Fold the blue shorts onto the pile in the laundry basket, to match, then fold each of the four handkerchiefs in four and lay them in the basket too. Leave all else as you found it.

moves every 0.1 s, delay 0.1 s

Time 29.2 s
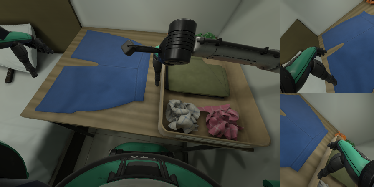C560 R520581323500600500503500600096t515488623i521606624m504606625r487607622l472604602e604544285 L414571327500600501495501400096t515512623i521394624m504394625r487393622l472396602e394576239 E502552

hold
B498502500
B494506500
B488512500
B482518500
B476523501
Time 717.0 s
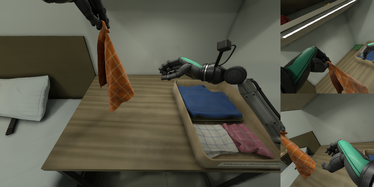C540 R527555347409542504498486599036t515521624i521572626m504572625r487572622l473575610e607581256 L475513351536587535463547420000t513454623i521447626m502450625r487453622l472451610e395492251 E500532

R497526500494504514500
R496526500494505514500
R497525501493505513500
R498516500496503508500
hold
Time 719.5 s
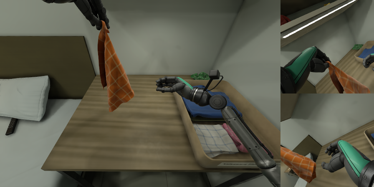C540 R525569348402517509509500600034t515522624i521571625m504571625r487572622l473574610e601592246 L475513351535587535463547420000t513454623i521447626m502450625r487453622l472451610e392526269 E500532

Le512526515
Le515529516
Le519528517
Le522529517
Le522525515
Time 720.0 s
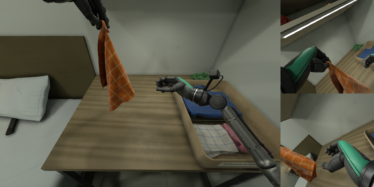C540 R525569348402517509509500600034t515522624i521571625m504571625r487572622l473574610e601592245 L475513351535587535463547420000t513454623i521447626m502450625r487453622l472451610e399541277 E500532

L500499500
hold
hold
hold
hold
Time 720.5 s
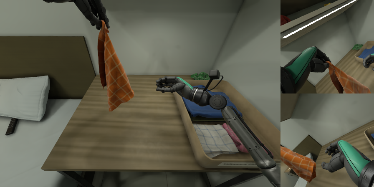C540 R525569348402517509509500600034t515522624i521571625m504571625r487572622l473574610e601592246 L475513351535587535462547420000t513454623i521447626m502450625r487453622l472451610e404547281 E500532

hold
hold
R498500500500497501500 L500500500500504500500
R496500501500495501500 L500500501500509500500
R496501502500494501500 L501501502500511500500
R496501502499493501500 L501501502500511500500
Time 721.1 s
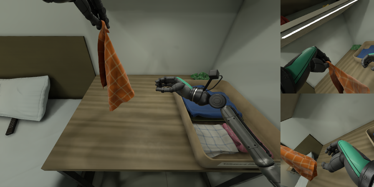C540 R524569348401516505505500600034t515522624i521571625m504571625r487572622l473574610e601592247 L476513352537587532458547423000t513454623i521447626m502450625r487453622l472451610e405547281 E500532

R497501502499493501500 L501501501500511500500
R497500501500494501500 L500500501500511500500
R496500501500494501500 L500500501500511500500
R496501501500494501500 L500500502500511499500
R496501501500493501500 L501501502500511499500
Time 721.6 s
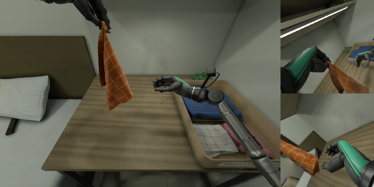C540 R522570348401514493493501600034t515522624i521571625m504571625r487572622l473574610e598592251 L476514352543587524443547433000t513454623i521447626m502450625r487453622l472451610e407548283 E500532

R496501502500493501500 L501502502500511500500
R496501502499494501500 L501501502500511500500
R496501501499494501500 L501500501500511500500
R497501501500494501500 L501500501500511500500
R497500502500494501500 L501500502500510500500
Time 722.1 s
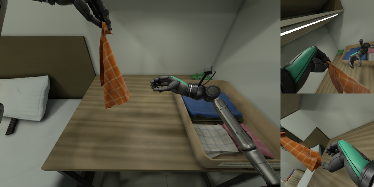C540 R520570349403512481481501598034t515522624i521571625m504571625r487572622l473574610e595591256 L477515353547587515431547445000t512454623i521447626m502449625r487453622l472451610e411548285 E500532

R496501502500493501500 L501501502500510500500
R496501501500493501500 L500501502500511500500
R496501501500494500500 L501501502500511500500
R496500501500494501500 L501500501500511500500
R496501501500494501500 L501500501500511501500
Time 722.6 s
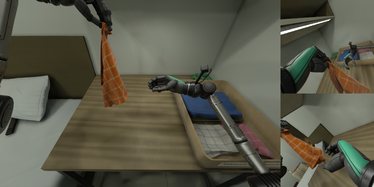C540 R518571349405511469469501595034t515522624i521571625m504571625r487572622l473574610e591590261 L477515354550587506422548460000t512454623i521447626m502449625r487453622l472451610e416546289 E500532

R496501501500494501500 L501501502500511500500
R496501502499493501500 L501501502500511500500
R496500502500493501500 L501501502500511500500
R496500501500494501500 L501500502500511500500
R496501501500494501500 L501500501500510500500
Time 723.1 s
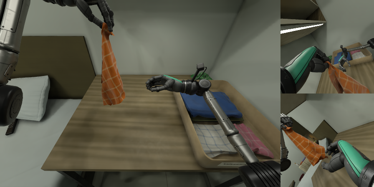C540 R516571349410509458458500591034t515522624i521571625m504571625r487572622l473574610e587588267 L478516354550587496415547477000t512454623i521447626m502449626r487453622l472451610e422541292 E500532

R497500500 L501499500500506500500
R499500500
hold
hold
hold
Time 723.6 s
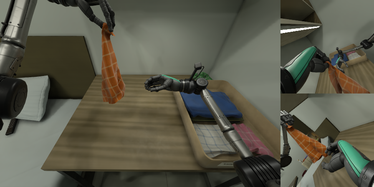C540 R515572349412508453453500588034t515522624i521571625m504571625r487572622l473574610e585587269 L478516354549587491413548485000t512454623i521447626m502449626r487453622l472451610e425538294 E500532

L500500500
hold
hold
hold
hold
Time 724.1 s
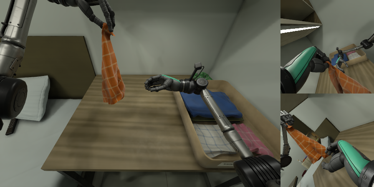C540 R515572349412508453453500588034t515522624i521571625m504571625r487572622l473574610e585587269 L478516355549587491413547484000t512454623i521447626m502449626r487453622l472451610e425538294 E500532

hold
hold
hold
hold
hold
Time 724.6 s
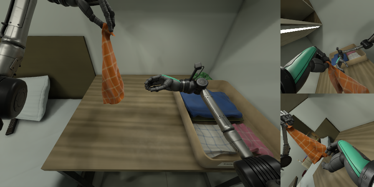C540 R515572349412508453453500588034t515522624i521571625m504571625r487572622l473574610e585587269 L478516355549587491413547484000t512454623i521447626m502449626r487453622l472451610e425538294 E500532

hold
hold
hold
hold
hold
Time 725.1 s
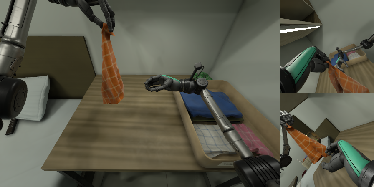C540 R515572349412508453453500588034t515522624i521571625m504571625r487572622l473574610e585587269 L478516355549587491413547484000t512454623i521447626m502449626r487453622l472451610e425538294 E500532

hold
hold
hold
hold
hold
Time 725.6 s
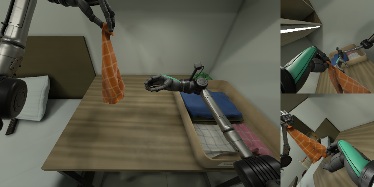C540 R515572349412508453453500588034t515522624i521571625m504571625r487572622l473574610e585587269 L478516355549587491413547484000t512454623i521447626m502449626r487453622l472451610e425538294 E500532

hold
hold
hold
hold
hold
hold
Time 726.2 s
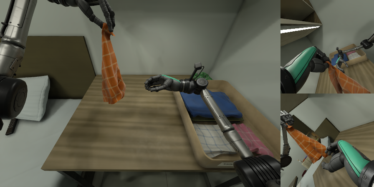C540 R515572349412508453453500588034t515522624i521571625m504571625r487572622l473574610e585587269 L478516355549587491413547484000t512454623i521447626m502449626r487453622l472451610e425538294 E500532

hold
hold
hold
hold
hold
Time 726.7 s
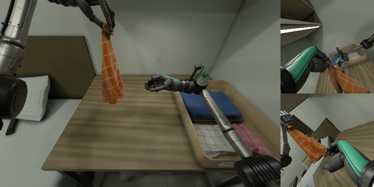C540 R515572349412508453453500588034t515522624i521571625m504571625r487572622l473574610e585587269 L478516355549587491413547484000t512454623i521447626m502449626r487453622l472451610e425538294 E500532

hold
hold
hold
hold
hold
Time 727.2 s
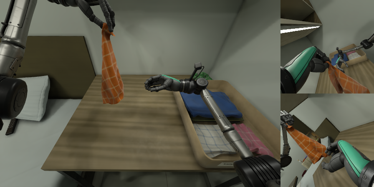C540 R515572349412508453453500588034t515522624i521571625m504571625r487572622l473574610e585587269 L478516355549587491413547484000t512454623i521447626m502449626r487453622l472451610e425538294 E500532

hold
hold
hold
hold
hold
hold
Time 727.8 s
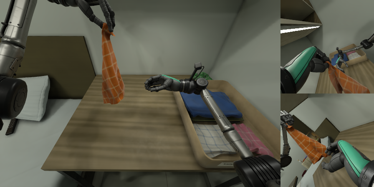C540 R515572349412508453453500588034t515522624i521571625m504571625r487572622l473574610e585587269 L478516355549587491413547484000t512454623i521447626m502449626r487453622l472451610e425538294 E500532

hold
hold
hold
hold
hold
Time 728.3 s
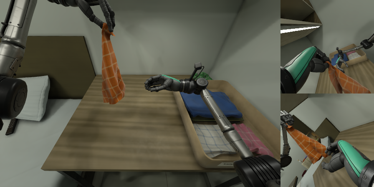C540 R515572349412508453453500588034t515522624i521571625m504571625r487572622l473574610e585587269 L478516355549587491413547484000t512454623i521447626m502449626r487453622l472451610e425538294 E500532

hold
hold
hold
hold
R502499498500502500500 L499499499500495501500
R504499496500505499500 L499499499500489501500
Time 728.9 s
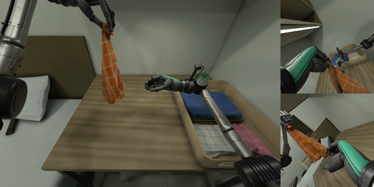C540 R515572349412508454453500588034t515522624i521571625m504571625r487572622l473574610e585587269 L478516355549587492413547484000t512454623i521447626m502449626r487453622l472451610e425538294 E500532

R505499495500507499500 L498499498501487500500
R505498495500507500500 L499499497501487500500
R505499495500506500500e511504487 L499499498500487500500
R505499495500506500500e511503487 L499499499500486500500
R504499495500506500500 L499499499500486500500
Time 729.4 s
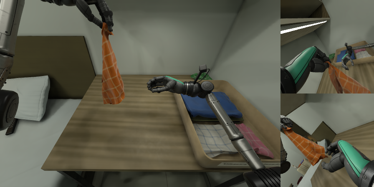C540 R517571348407509464464500593034t515522624i521571625m504571625r487572622l473574610e590590263 L477516354549587504419547464000t512454623i521447626m502449625r487453622l472451610e418544290 E500532

R505498495500507500500 L499499498500487501500
R505499495500507500500 L498499498500487501500
R505499496500506500500 L499499498501487500500
R504499496500506500500 L499499498501486500500
R504499496500506500500 L499499499500486501500
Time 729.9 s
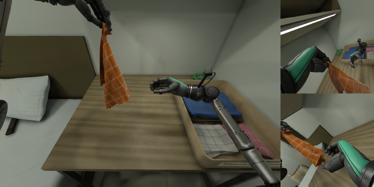C540 R520571346403509476476501597034t515522624i521571625m504571625r487572622l473574610e594592256 L477515354546588516430546446000t512454623i521447626m502449625r487453622l472451610e412547286 E500532

R504499495501506500500 L499499499500487501500
R505499495501507499500 L499499498500487500500
R505499495500507500500 L500500498500487500500
R504499495500506500500 L500499499501486501500
R504499495500506500500 L499499499501486501500
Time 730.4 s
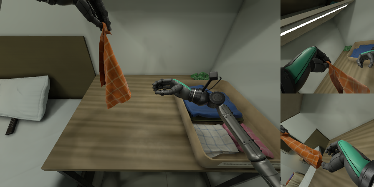C540 R522571344401509488488500599034t515522624i521571625m504571625r487572622l473574610e598593249 L476515354540588526445546430000t512454623i521447626m502449625r487453622l472451610e408548283 E500532

R504499495500506500500 L499499498500487501500
R502499495500506500500 L500499499500487501500
R499498495500506500500 L501498500500487501500
R498498494500506500500 L501499500499487502500
R498499494500506500500 L501499500499487502500
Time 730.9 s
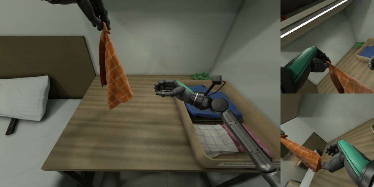C540 R523570342400510499499500600034t515522624i521571625m504571625r487572622l473574610e601593243 L475515354531589535463545419000t512454623i521447626m502449625r487453622l472451610e406546282 E500532

R498499494500506500500 L501499500500487501500
R498498494500505500500 L501499501500487501500
R497498494500505500500 L501499501499487502500
R498499494500506500500e502500491 L501499500499487502500
R498498494500506500500 L502499500500487502500
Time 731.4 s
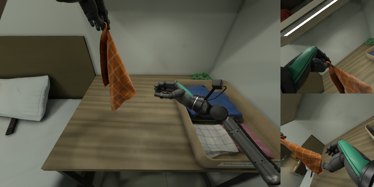C540 R522570339401510510510501600034t515522624i521571625m504571625r487572622l473574610e603593238 L475515355519590540482543411000t512454623i521447626m502449625r487453622l472451610e408543285 E500532

R497498493500506500500 L501499501500487502500
R497498494501506500500 L501499501499487502500
R498499494501506500500 L501499501499487501500e509488506
R498499494500505500500 L501499501499487501500
R497498494500505500500 L502499500500487502500
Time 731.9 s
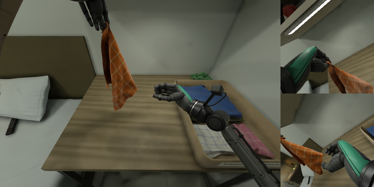C540 R521569337403510521521500598034t515522624i521571625m504571625r487572622l473574610e599596232 L476515355507591542502542409000t512454623i521447626m502449625r487453622l472451610e412538288 E500532

R497499494500506500500 L502500500500487502500
R498498494500506500500 L501499501499487502500
R497498494500506500500 L501499501499487501500
R497499495500506500500 L502499501499487501500
R497499495500506500500 L501499501499487502500
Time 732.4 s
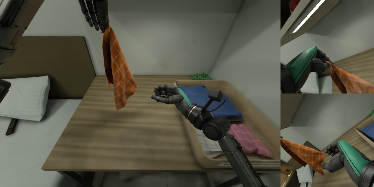C540 R520568334406510531531500595034t515522624i521571625m504571625r487572622l473574610e590601226 L476515356495591541523541412000t512454623i521447626m502450625r487453622l472451610e419534292 E500532

R498499495500505500500 L501499501500488502500
R499498496500503500500 L501499500500492501500
hold
L500500500
hold
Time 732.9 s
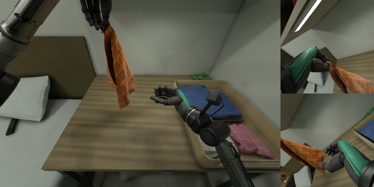C540 R520568333408510537537500593034t515522624i521571625m504571625r487572622l473574610e583604222 L476514356488591539534541415000t512454623i521447626m502450625r487453622l472451610e424530294 E500532

hold
hold
hold
hold
hold
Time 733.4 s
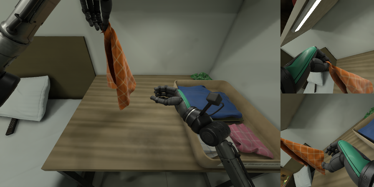C540 R520568333408510537537500593034t515522624i521571625m504571625r487572622l473574610e583604222 L476515356488591539534541415000t512454623i521447626m502450625r487453622l472451610e424530294 E500532

hold
hold
hold
hold
hold
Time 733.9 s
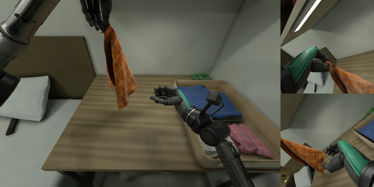C540 R520568333408510537537500593034t515522624i521571625m504571625r487572622l473574610e583604222 L476515356488591539534541415000t512454623i521447626m502450625r487453622l472451610e424530294 E500532

hold
hold
hold
hold
hold
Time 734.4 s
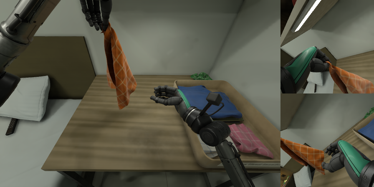C540 R520568333408510537537500593034t515522624i521571625m504571625r487572622l473574610e583604222 L476515356488591539534541415000t512454623i521447626m502450625r487453622l472451610e424530294 E500532

hold
hold
hold
hold
hold
hold
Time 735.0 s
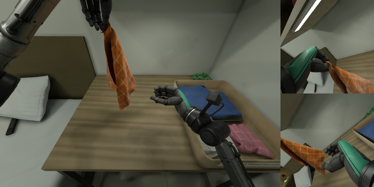C540 R520568333408510537537500593034t515522624i521571625m504571625r487572622l473574610e583604222 L476515356488591539534541415000t512454623i521447626m502450625r487453622l472451610e424530294 E500532

hold
hold
hold
hold
hold
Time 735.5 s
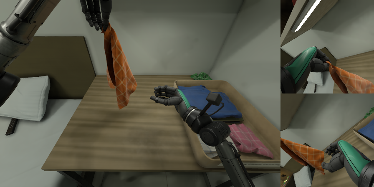C540 R520568333408510537537500593034t515522624i521571625m504571625r487572622l473574610e583604222 L476515356488591539534541415000t512454623i521447626m502450625r487453622l472451610e424530294 E500532

hold
R486497499500503499500e481506502
R472494498499505498500i500499500r500499500l500499500e466510505
R465491497499506497500t500504500i500497500m500499500e466508508
R465491497498507497500t500502500i500499500r500499500e473504511
R466491497499507497500t500504500i500498500m500498500r500499500e476503513
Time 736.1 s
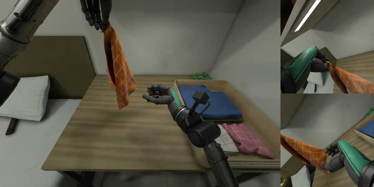C540 R511566332410513542542500591033t515523624i521570625m504571625r487571622l473573610e573606223 L476514356488591539534541415000t512454623i521447626m502450625r487453622l472451610e424530294 E500532

R467492497499507497500t500499500m500499500r500499500l500499500e478502516
R468494501499507498500t499500500i500499500m500499500r500499500e479501519
R469496506499508498500r500498500l500498500e479499521
R469499508498509498500t500501500m500499500e479497524
R471498508499509498500e482496525
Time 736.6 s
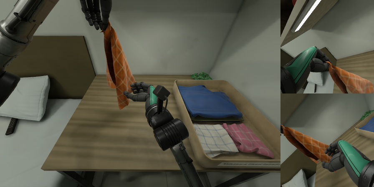C540 R493563333417518553554500584029t515525624i521568625m504569625r487570622l473572610e560607232 L476514356488591539534541415000t512454623i521447626m502450625r487453622l472451610e424530294 E500532

R482499505500506499500e489497517
Re496498507
hold
hold
hold
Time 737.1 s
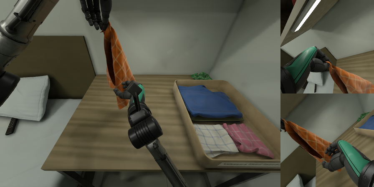C540 R485562335423520560562500579028t515525624i521568625m504569625r487569622l473571610e555606239 L476514356488591539534541415000t512454623i521447626m502450625r487453622l472451610e424530294 E500532

hold
R496500500e500499504
R492500501e501498508
R491501501e501497510
R491501501e501497510
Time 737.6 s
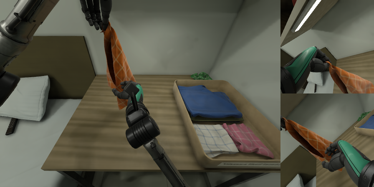C540 R483563335423520560561500579028t515525624i521568625m504569625r487569622l473571610e556606240 L476514356488591539534541415000t512454623i521447626m502450625r487453622l472451610e424530294 E500532

R491502503e501497512
R491502506e501497513
R492502507e501496513
R492502507e501496513
R492502506e501496513
